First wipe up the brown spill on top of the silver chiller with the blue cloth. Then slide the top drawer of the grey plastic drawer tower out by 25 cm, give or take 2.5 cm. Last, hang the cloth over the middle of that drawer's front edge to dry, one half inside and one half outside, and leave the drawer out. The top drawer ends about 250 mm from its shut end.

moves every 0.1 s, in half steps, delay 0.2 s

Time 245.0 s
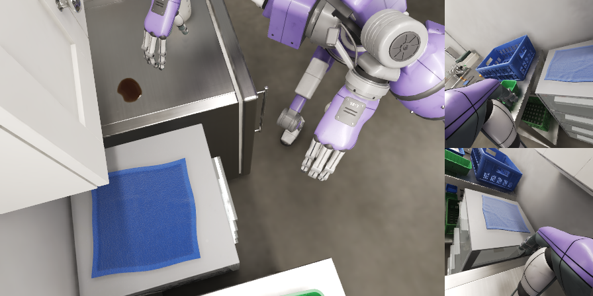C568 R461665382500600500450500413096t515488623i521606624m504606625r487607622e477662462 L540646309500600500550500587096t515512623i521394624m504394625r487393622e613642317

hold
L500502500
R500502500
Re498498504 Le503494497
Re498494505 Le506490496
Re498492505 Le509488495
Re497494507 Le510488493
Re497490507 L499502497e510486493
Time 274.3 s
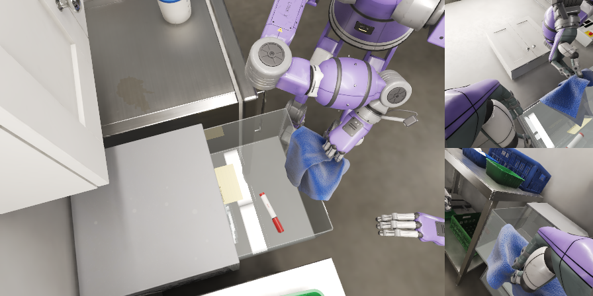C568 R568715326490599487422484440000t515537624i521550625m504547625r488547622e521659361 L593716281418557507557582495036t515479625i521427625m504428626r488427622e677688335

R500502500499500502500
hold
hold
hold
Rt508549467i496469481m502485490r500501500
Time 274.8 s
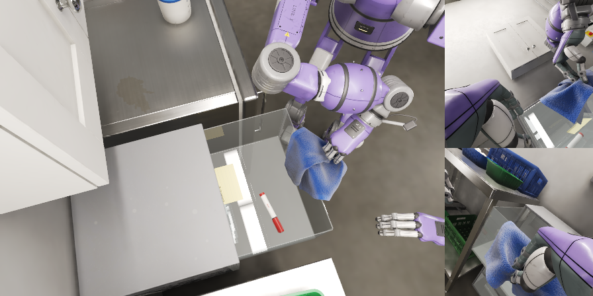C568 R568716326487598485422481441000t515537624i521550625m504547625r488547622e522659360 L593716281418557507557582495036t515479625i521427625m504428626r488427622e677688335

Rt504530485i498486492m501498495r499508500
Rt500503498i500506499m500512499r500514500
Rt499492501i498515500m500516500
Rt498489502i495513500m500515501r501511500
Rt499489502i496510500m500509501
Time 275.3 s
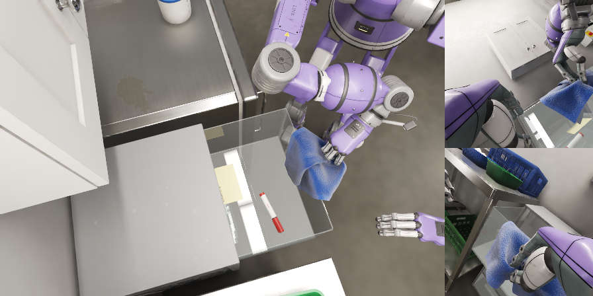C568 R568716326487598485422481441005t515538623i523558625m504558624r487559622e522659360 L593716281418557507557582495036t515479625i521427625m504428626r488427622e677688335

Rt500496500i499502500m500502500
Rt500500499i500499500
R504500502500498500500t500496500i501503500m500503500r500505500
R510496502501498498500t500491500i501509500m500509500r500510500
R515488505503494493500t500486500i500514500m500513500r500514500
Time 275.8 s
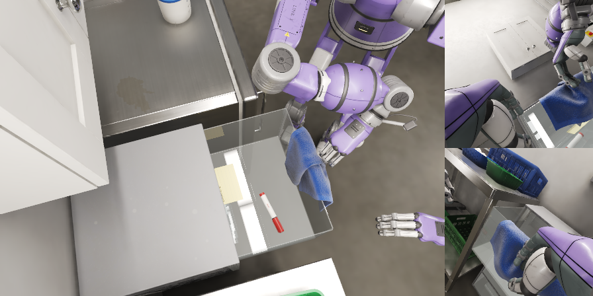C568 R568716326487598485422481440023t515528624i521566625m504566625r488566622e523659360 L593716281418557507557582495036t515479625i521427625m504428626r488427622e677688335

R522480510507492490500i500510500m500510500
R521466516507488484500
R517452521509486480500
R508438526511486474500e456466516
R503432528512484473500e445438522
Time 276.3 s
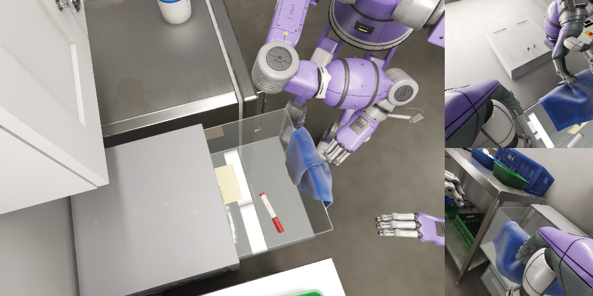C568 R574709329500600490426493433050t515514624i521579625m504579625r488580622e519657361 L593716281418557507557582495036t515479625i521427625m504428626r488427622e677688335

R499428528512484473500e441422529
R497434527511486474500e448422534
R498446523510488478500e458442532
R500462515507492484500e468472523
R500476509504496491500
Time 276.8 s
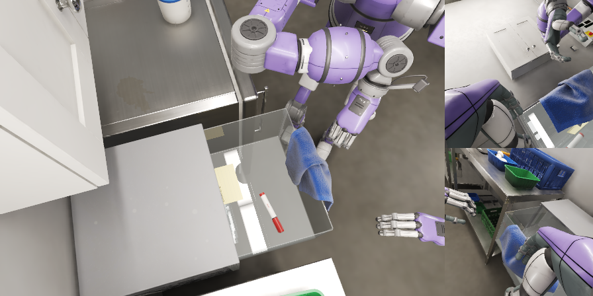C568 R575693336522598500436515425050t515514624i521579625m504579625r488580622e506640368 L593716281418557507557582495036t515479625i521427625m504428626r488427622e677688335

R499490502502498496500
R500498500
hold
hold
hold
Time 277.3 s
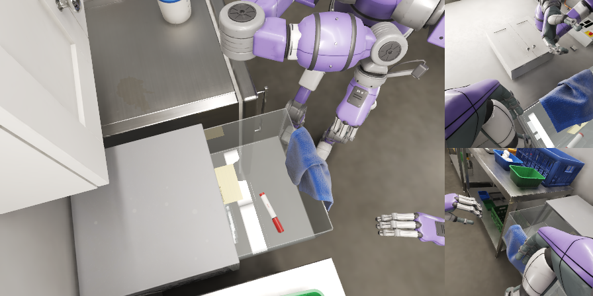C568 R575689338528596504439520423050t515514624i521579625m504579625r488580622e503639370 L593716281418557507557582495036t515479625i521427625m504428626r488427622e677688335

hold
hold
hold
hold
hold
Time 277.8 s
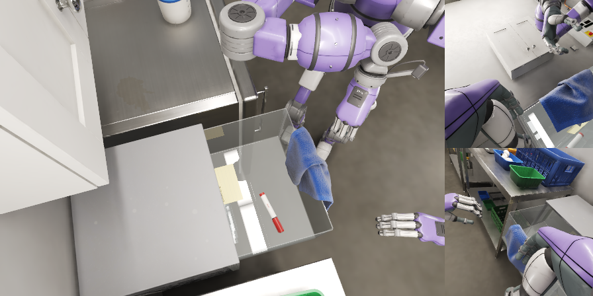C568 R575689338528596504439520423050t515514624i521579625m504579625r488580622e503639370 L593716281418557507557582495036t515479625i521427625m504428626r488427622e677688335

hold
hold
hold
hold
hold
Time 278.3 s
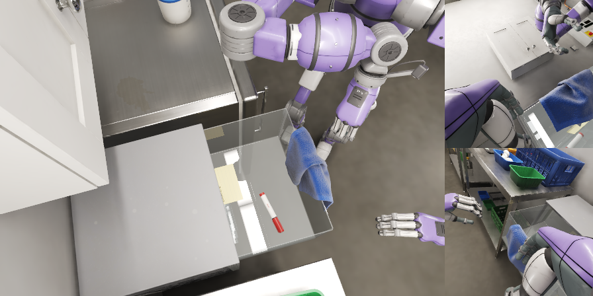C568 R575689338528596504439520423050t515514624i521579625m504579625r488580622e503639370 L593716281418557507557582495036t515479625i521427625m504428626r488427622e677688335

hold
hold
hold
hold
hold
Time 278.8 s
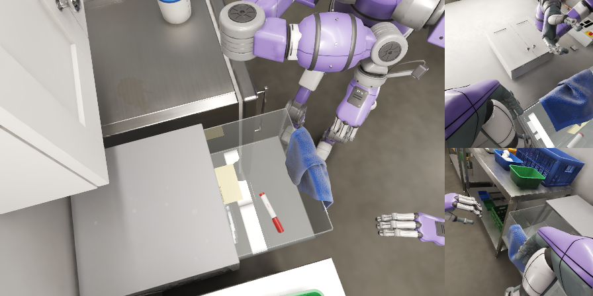C568 R575689338528596504439520423050t515514624i521579625m504579625r488580622e503639370 L593716281418557507557582495036t515479625i521427625m504428626r488427622e677688335

hold
hold
hold
hold
hold
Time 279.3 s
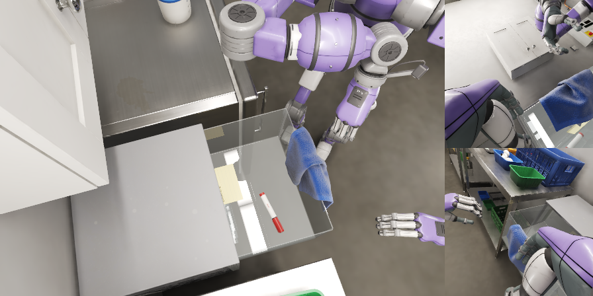C568 R575689338528596504439520423050t515514624i521579625m504579625r488580622e503639370 L593716281418557507557582495036t515479625i521427625m504428626r488427622e677688335

hold
hold
hold
hold
hold
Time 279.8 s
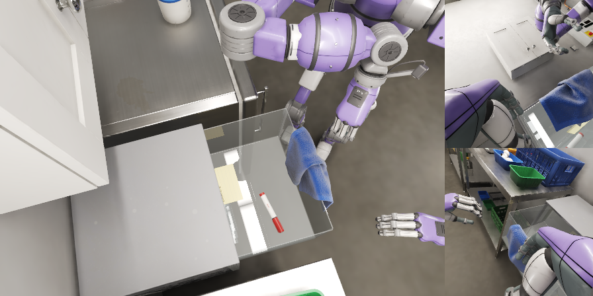C568 R575689338528596504439520423050t515514624i521579625m504579625r488580622e503639370 L593716281418557507557582495036t515479625i521427625m504428626r488427622e677688335

hold
hold
hold
hold
hold
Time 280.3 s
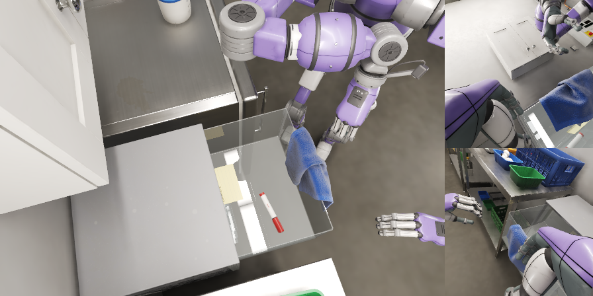C568 R575689338528596504439520423050t515514624i521579625m504579625r488580622e503639370 L593716281418557507557582495036t515479625i521427625m504428626r488427622e677688335

done
